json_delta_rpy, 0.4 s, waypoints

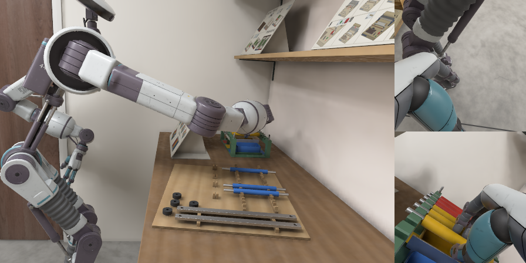R 909 -45 920, 19 46 -87, 27 82 50, 18, tips 21 38 153, 33 77 154, 9 77 155. L -4 355 619, -53 33 -78, -1 92 40, 119, tips 21 14 152, 30 -130 154, 6 -130 154. Base. Camera -14 -1360 1280, 42 88 -23, 91 -42 6

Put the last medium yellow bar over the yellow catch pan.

{"right": {"position": {"x": 0.0, "y": 0.1, "z": -0.3}, "grip": 0.22, "thumb": {"thumb_x": 0.0, "thumb_y": -3.6, "thumb_z": 0.0}, "index": {"index_x": 0.0, "index_y": 3.8, "index_z": 0.0}, "middle": {"middle_x": 0.0, "middle_y": 3.8, "middle_z": 0.0}}, "left": {"position": {"x": 0.1, "y": 0.0, "z": 0.0}, "index": {"index_x": 0.0, "index_y": 0.1, "index_z": 0.0}, "middle": {"middle_x": 0.0, "middle_y": 0.1, "middle_z": 0.0}}, "base": {"forward": 0.0, "left": -0.1, "turn_left": 0.0}}
